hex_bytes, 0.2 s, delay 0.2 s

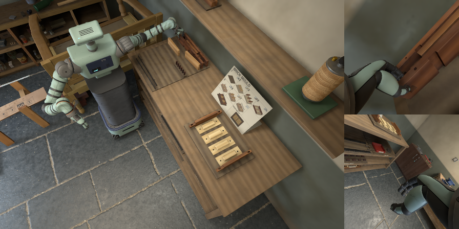R -599 1244 628, 0 100 -1, 76 0 -66, 32, tips 13 17 104, 18 62 105, 3 62 105. L 81 1317 1613, 0 100 0, -88 0 -48, 15, tips 13 -26 104, 17 -53 105, 4 -53 106. Base. Camera 1388, 0 87 50, 100 0 0

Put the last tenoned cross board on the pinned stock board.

80080080080080080099B8008008008008008008008008008048427DA7FE7FB7D6FFF800800800800800800800800800800800800
